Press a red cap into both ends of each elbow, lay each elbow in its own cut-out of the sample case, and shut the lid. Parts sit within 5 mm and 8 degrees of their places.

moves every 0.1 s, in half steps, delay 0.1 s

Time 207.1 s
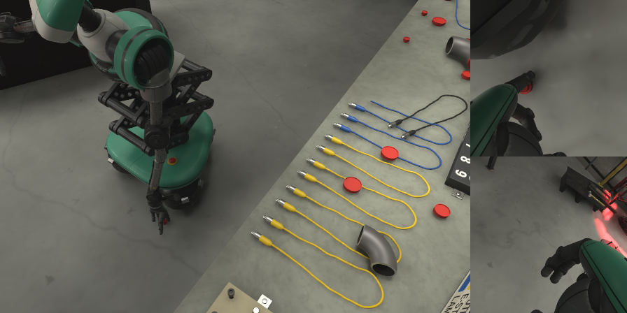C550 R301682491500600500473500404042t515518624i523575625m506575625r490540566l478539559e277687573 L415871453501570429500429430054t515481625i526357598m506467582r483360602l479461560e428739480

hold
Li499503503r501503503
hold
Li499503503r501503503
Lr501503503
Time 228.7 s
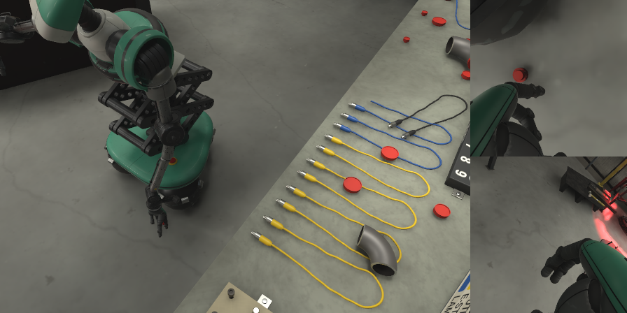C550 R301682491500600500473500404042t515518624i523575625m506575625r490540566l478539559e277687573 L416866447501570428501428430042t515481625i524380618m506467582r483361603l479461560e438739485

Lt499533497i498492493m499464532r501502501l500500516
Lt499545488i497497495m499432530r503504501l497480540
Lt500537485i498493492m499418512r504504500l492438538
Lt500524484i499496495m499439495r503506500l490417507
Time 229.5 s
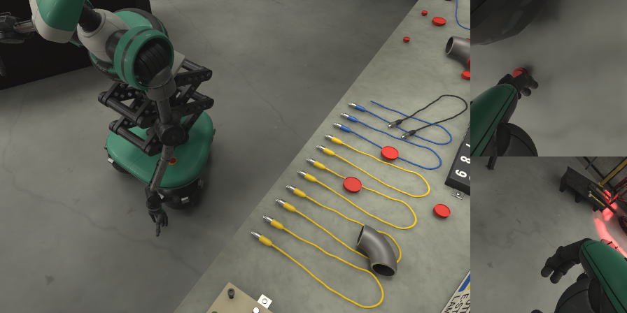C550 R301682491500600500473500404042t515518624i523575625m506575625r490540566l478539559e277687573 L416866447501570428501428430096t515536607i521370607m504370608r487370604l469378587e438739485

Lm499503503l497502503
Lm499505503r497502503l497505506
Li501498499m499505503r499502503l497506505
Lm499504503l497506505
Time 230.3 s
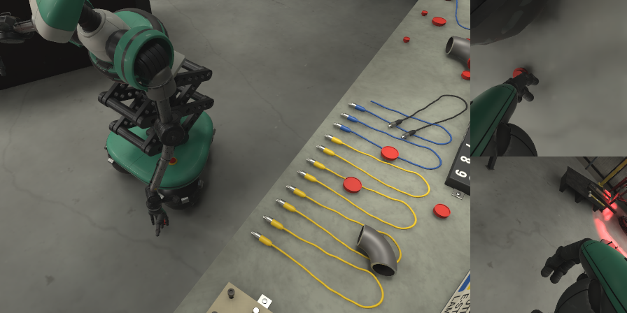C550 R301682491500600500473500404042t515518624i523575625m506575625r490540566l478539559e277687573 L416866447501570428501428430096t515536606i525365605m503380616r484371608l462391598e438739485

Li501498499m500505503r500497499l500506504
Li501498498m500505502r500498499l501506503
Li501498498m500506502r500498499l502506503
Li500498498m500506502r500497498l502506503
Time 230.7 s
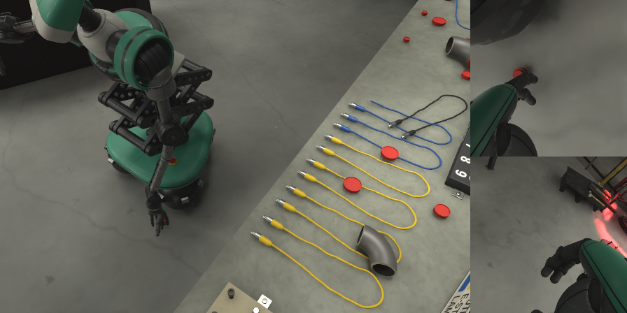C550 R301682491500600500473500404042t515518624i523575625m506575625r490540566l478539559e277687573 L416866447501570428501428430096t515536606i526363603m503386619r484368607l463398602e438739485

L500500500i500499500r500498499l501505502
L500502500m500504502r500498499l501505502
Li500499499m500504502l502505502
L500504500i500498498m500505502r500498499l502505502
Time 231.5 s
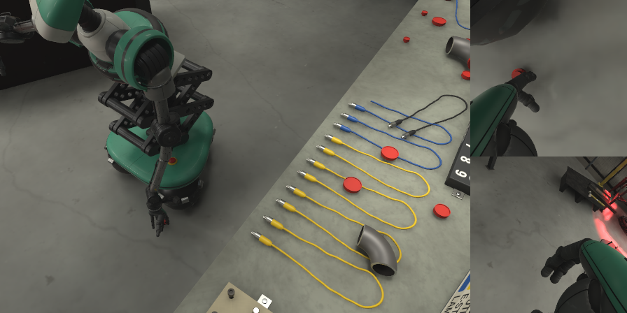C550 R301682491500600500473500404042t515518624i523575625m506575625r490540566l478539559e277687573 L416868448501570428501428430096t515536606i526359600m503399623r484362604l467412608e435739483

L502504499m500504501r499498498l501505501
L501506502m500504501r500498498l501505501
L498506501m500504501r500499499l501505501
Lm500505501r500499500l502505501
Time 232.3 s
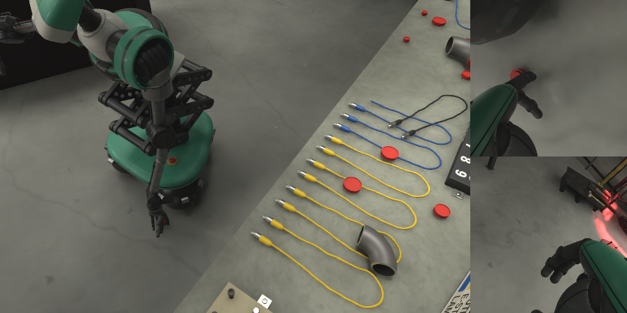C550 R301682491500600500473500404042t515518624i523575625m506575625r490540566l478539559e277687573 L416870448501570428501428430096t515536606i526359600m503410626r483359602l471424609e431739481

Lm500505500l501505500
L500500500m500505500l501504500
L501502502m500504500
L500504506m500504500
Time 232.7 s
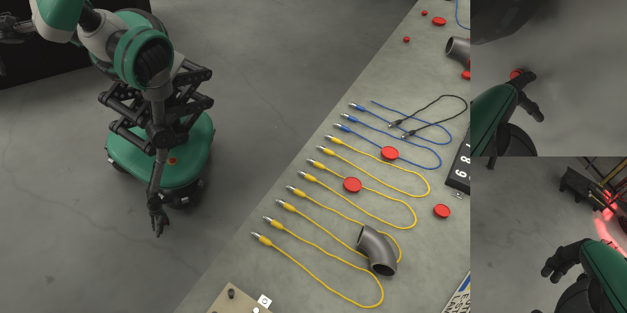C550 R301682491500600500473500404042t515518624i523575625m506575625r490540566l478539559e277687573 L416870448501570428501428430096t515536606i526359600m503416626r483358601l472429610e431739481

L500504513m500504500
L499504515m500504500
L499502515m500504500
L500502513m500504500
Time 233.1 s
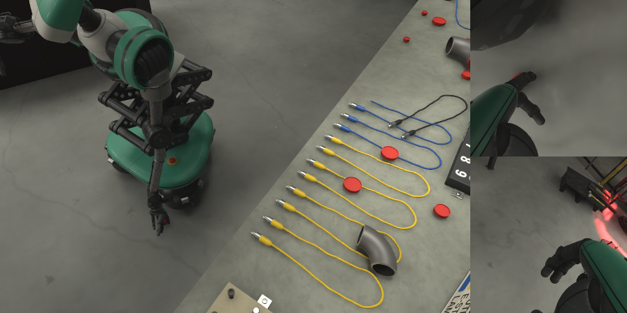C550 R301682491500600500473500404042t515518624i523575625m506575625r490540566l478539559e277687573 L416871451501570428501428430096t515536606i526359600m503421626r483358601l472430610e428739481

L502502512m500504500
L499500511m500504500
L499500511m500504500
Lm500504500
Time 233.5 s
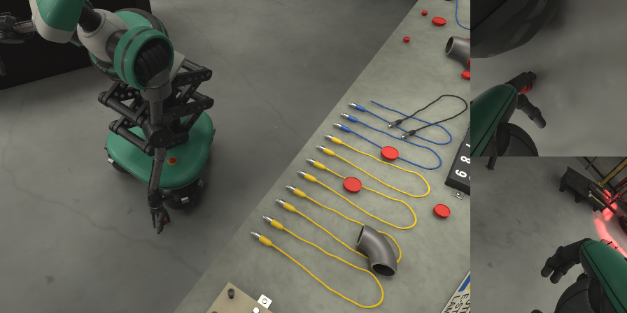C550 R301682491500600500473500404042t515518624i523575625m506575625r490540566l478539559e277687573 L416871453501570428501428430096t515536606i526359600m504426626r483358601l472430610e428739482

Lm500504500
Lm500505500
hold
hold
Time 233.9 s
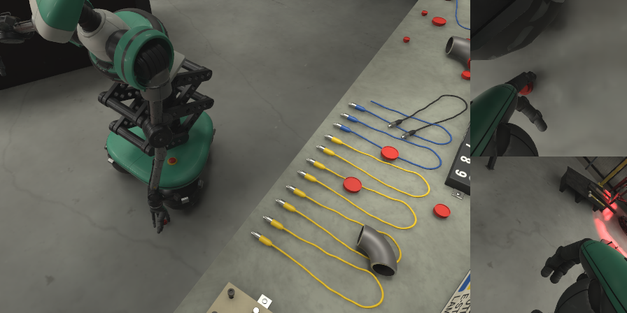C550 R301682491500600500473500404042t515518624i523575625m506575625r490540566l478539559e277687573 L416871453501570428501428430096t515536606i526359600m504431626r483358601l472430610e428739482

Li499502502r501505505
Li498502502r502505505
Li498502502r502505505
Li499502502r501505505
Li499502502r501506504
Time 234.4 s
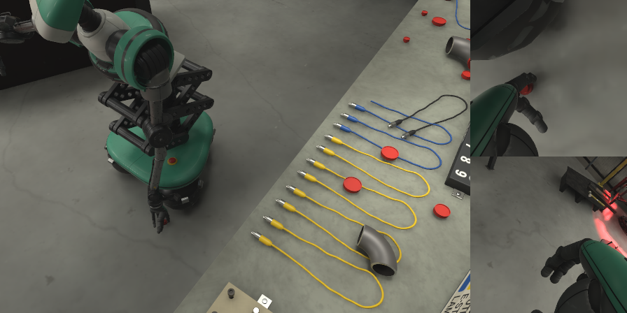C550 R301682491500600500473500404042t515518624i523575625m506575625r490540566l478539559e277687573 L416871453501570428501428430096t515536606i524361602m504433626r485364606l472430610e428739482

Li500502502r501506504
Li500502502r501506504
Li500502502r501506504
Li500502502r500506504
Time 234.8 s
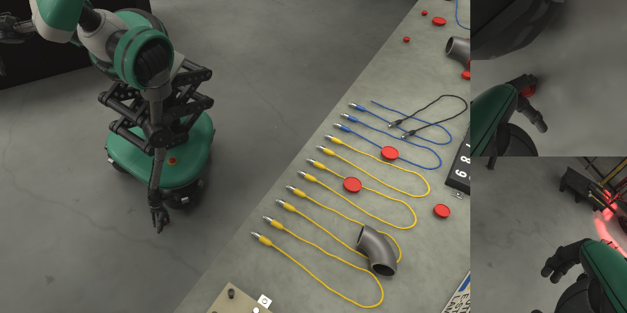C550 R301682491500600500473500404042t515518624i523575625m506575625r490540566l478539559e277687573 L416871453501570428501428430096t515536606i524364605m504433626r486371612l472430610e428739482

Li499502502r500506504
Li499502502r500505503
Li500502502
Li500502502
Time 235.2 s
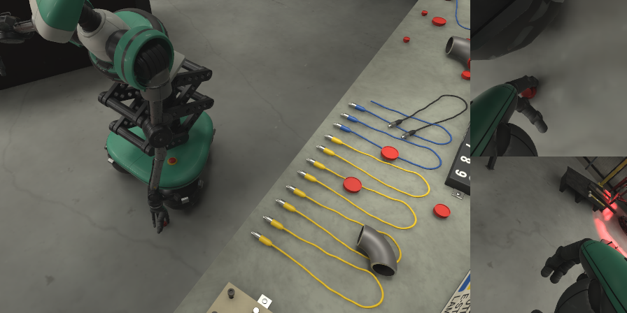C550 R301682491500600500473500404042t515518624i523575625m506575625r490540566l478539559e277687573 L416871453501570428501428430096t515536606i523366607m504433626r486378616l472430610e428739482

Li500502502r500501500
Li500502502
Li500504503r500501500
Li500505504r500502500
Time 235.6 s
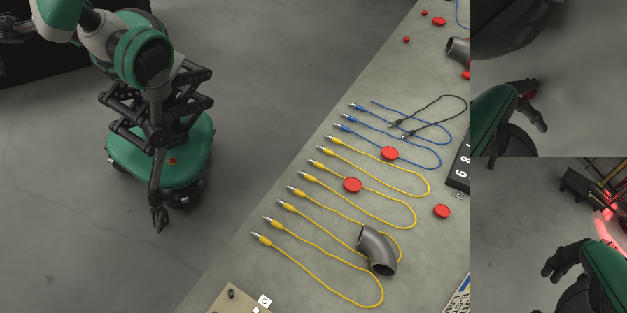C550 R301682491500600500473500404042t515518624i523575625m506575625r490540566l478539559e277687573 L416871453501570428501428430096t515536606i524368609m504433626r486380617l472430610e428739482

hold
Li499503502
L500498500i499505503
L500494500i499505503
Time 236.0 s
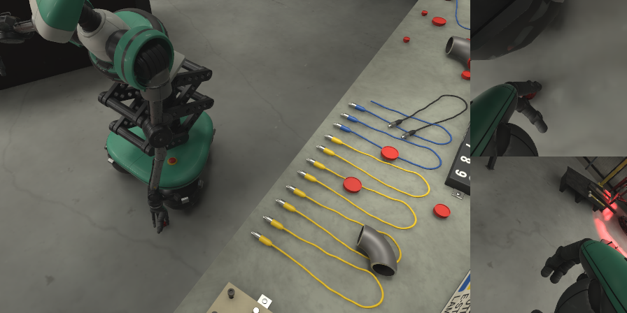C550 R301682491500600500473500404042t515518624i523575625m506575625r490540566l478539559e277687573 L416871453501570428501428430096t515536606i523374613m504433626r486382617l472430610e428739482

L502488499i500502502
L501478497i500502502
L501466496i500503502
L500456494i500505503
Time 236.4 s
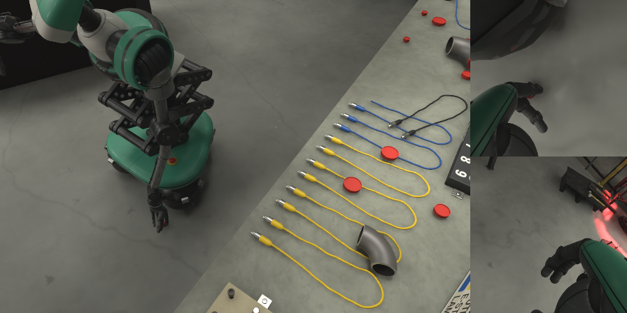C550 R301682491501600500473500404042t515518624i523575625m506575625r490540566l478539559e277687573 L416869453501570428501428430096t515536606i523378616m504433626r486382617l472430610e436739486

L499450490
L501448489
L501456489
L501468491e527492512
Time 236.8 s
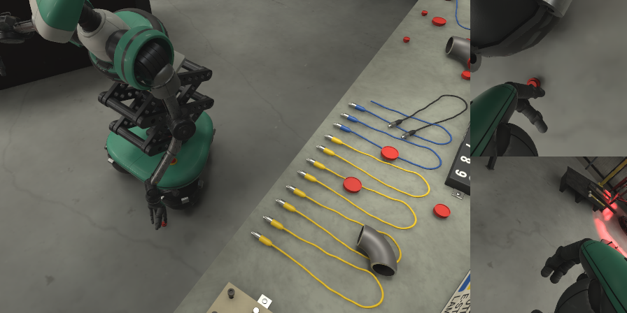C550 R301682491501600500473500404042t515518624i523575625m506575625r490540566l478539559e277687573 L416857451501570429501429430096t515536606i523383619m504433626r486382617l472430610e453736492

L501480496e514496510
Le504498505
hold
L499500498500500500500
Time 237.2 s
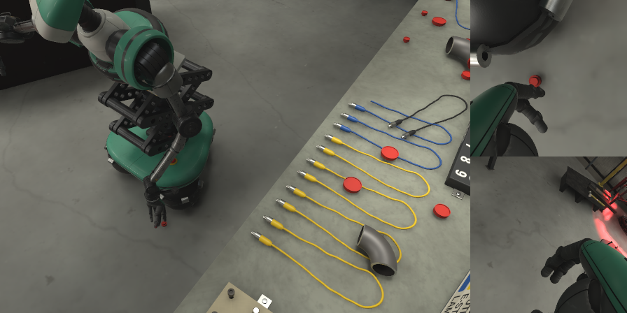C550 R301682491501600500473500404042t515518624i523575625m506575625r490540566l478539559e277687573 L416854450501570429501429430096t515536606i523383619m504433626r486382617l472430610e455736493

L500500500
hold
L509490501500498500500
L525472500500494500500
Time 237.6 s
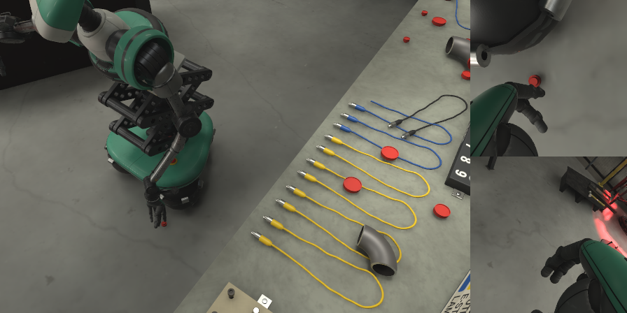C550 R301682491500600500473500404042t515518624i523575625m506575625r490540566l478539559e277687573 L416853450501570429501429430096t515536606i523383619m504433626r486382617l472430610e455735493

L552448499501490502500
L583420502503484501500
L600400503503480501500e613432528
L606394501503478501500e609418525
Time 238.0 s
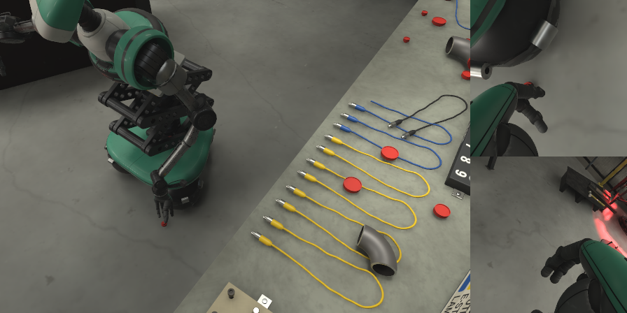C550 R301682491500600500473500404042t515518624i523575625m506575625r490540566l478539559e277687573 L432837451508572431510430429096t515536606i523383619m504433626r486382617l472430610e475725497

L609392499503478501500e602406517
L609390499501478502500e594394511
L610390501501478502500e582384511
L610390501503478501500e568376509
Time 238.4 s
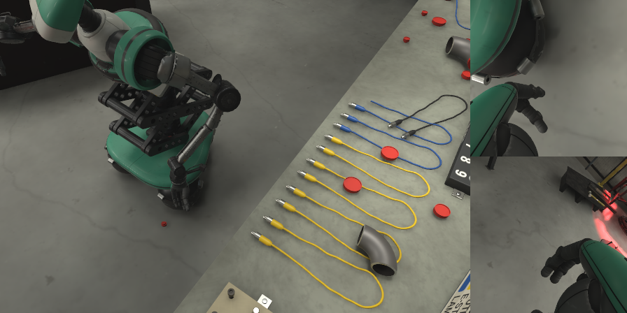C550 R301682491500600500473500404042t515518624i523575625m506575625r490540566l478539559e277688573 L452817451516573434521432429096t515536606i523383619m504433626r486382617l472430610e491709499

L609390499502478499500e556370511
L608392500500478500500e540366518
L608392500501478502500e514382554
L610390501503478501500e487412595
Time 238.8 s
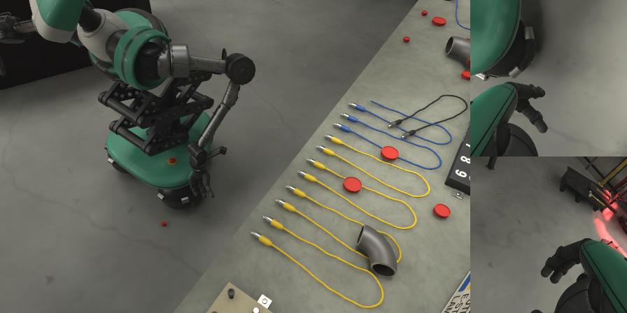C550 R301682491500600500473500404042t515518624i523575625m506575625r490540566l478539559e277687573 L478791452526576440534435432096t515536606i523383619m504433626r486382617l472430610e504675505

L614390500502478499500e465444617
L612388501502478499500e451476618
L613390503502478499500e443510607
L611390503503478501500e449528580
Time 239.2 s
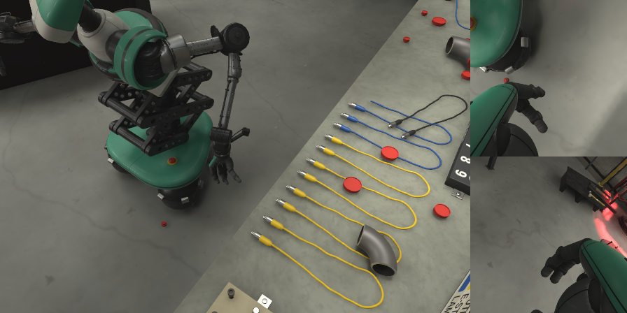C550 R301682491501600500473500404042t515518624i523575625m506575625r490540566l478539559e277687573 L502767452534577447544437437096t515536606i523383619m504433626r486382617l472430610e495668528

L611392503503476501500e463536548
L611392503502476499500e478536524
L609390506501476497500e492528507
L606386509501476496500e502524493
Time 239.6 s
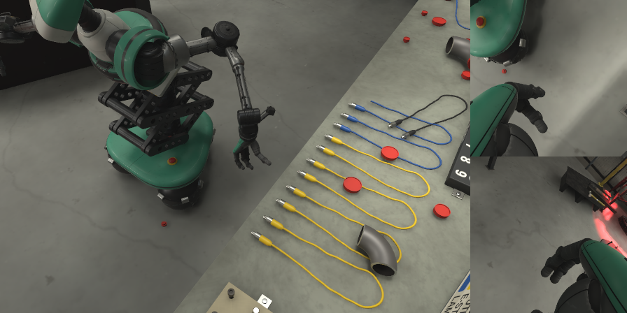C550 R301682491501600500473500404042t515518624i523575625m506575625r490540566l478539559e277687573 L522747452540579453554438442096t515536606i523383619m504433626r486382617l472430610e490674534

L598382510499476492500e508522485
L589380515496474487500e507506489
L580376520494472477500e504484499
L570370527492472469500e501488502
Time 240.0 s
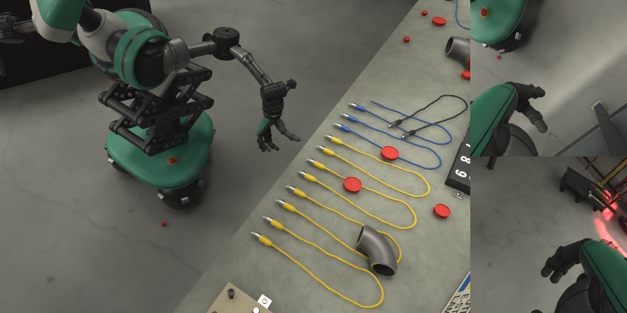C550 R301682491500600500473500404042t515518624i523575625m506575625r490540566l478539559e277688573 L544718455556573461558432455096t515536606i523383619m504433626r486382617l472430610e492676532

L557364532491472461500e494486513
L548364537489472453500e489496516
L537364541486472446500e482500523
L525364544484470440500e478506524
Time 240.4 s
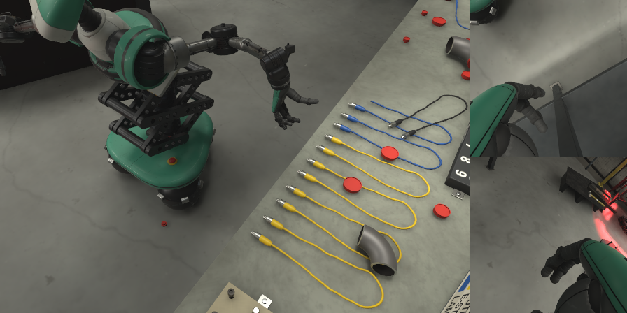C550 R301682491500600500473500404042t515518624i523575625m506575625r490540566l478539559e277687573 L554692462579552468543415469096t515536606i523383619m504433626r486382617l472430610e491674534

L518364549485470435500e480512521
L516366549484470432500e482518516
L523368549484472432500e490520508
L532372546485474435500e503524491
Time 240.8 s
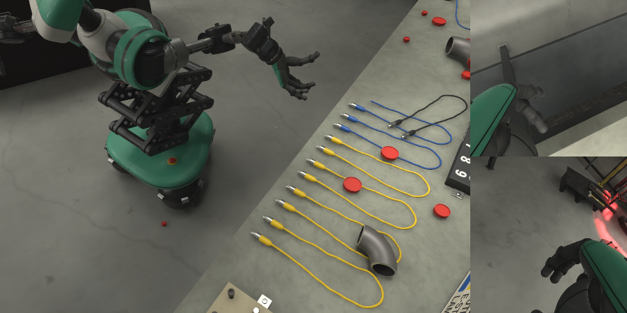C550 R301682491500600500473500404042t515518624i523575625m506575625r490540566l478539559e277687573 L559662471598507483504401485096t515536606i523383619m504433626r486382617l472430610e487676538

L553382539486476446500e518520473
L578400533487478460500e534510455
L602426521490484476500e540492449
L620452511494490494500e540470449
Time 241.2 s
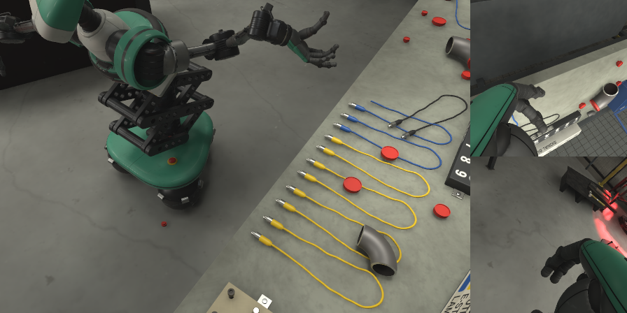C550 R301682491501600500473500404042t515518624i523575625m506575625r490540566l478539559e277688573 L572637479596472500472404493096t515536606i523383619m504433626r486382617l472430610e491679533

L628476504496496506500e539456445
L627492496497502516500e540448436
L624504492497504522500
L618516492497504522500
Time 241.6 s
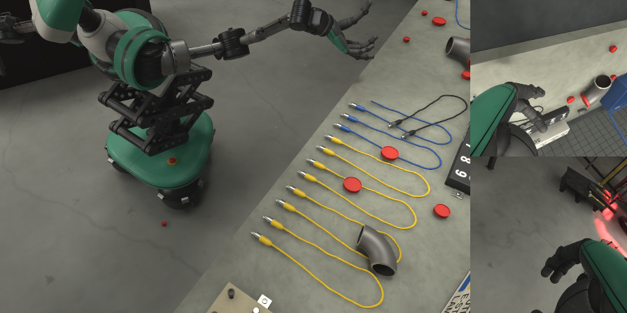C550 R301682491501600500473500404042t515518624i523575625m506575625r490540566l478539559e277687573 L602632478598481502481402496096t515536606i523383619m504433626r486382617l472430610e501667516

L595532494499504517500
L562546496500502513500
L535554499
L517554501499502503500
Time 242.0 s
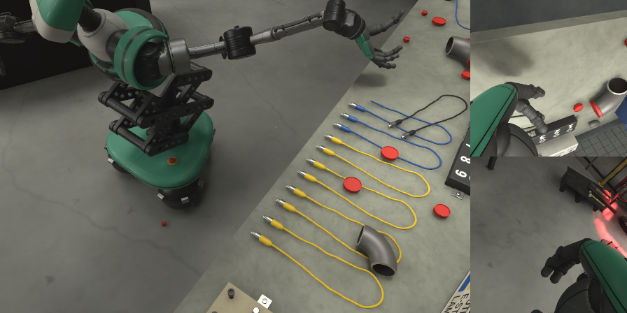C550 R301682491501600500473500404042t515518624i523575625m506575625r490540566l478539559e277687573 L617640477599490501490401497096t515536606i523383619m504433626r486382617l472430610e504661507

L505546503
L501532502
L501518502
hold
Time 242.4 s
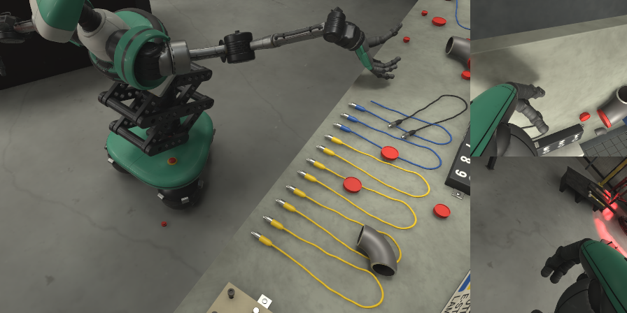C550 R301682491500600500473500404042t515518624i523575625m506575625r490540566l478539559e277687573 L618648477600490500490400497096t515536606i523383619m504433626r486382617l472430610e504666508

L500502500
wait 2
Lr499494497
hold
Lr499494497
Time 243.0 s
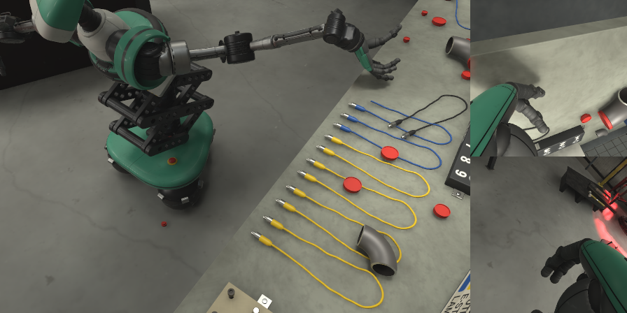C550 R301682491500600500473500404042t515518624i523575625m506575625r490540566l478539559e277687573 L618649477600491500491400497096t515536606i523383619m504433626r486381616l472430610e504667508

Lr499494496
Lr499494496
Lr499494496
Lr499494496
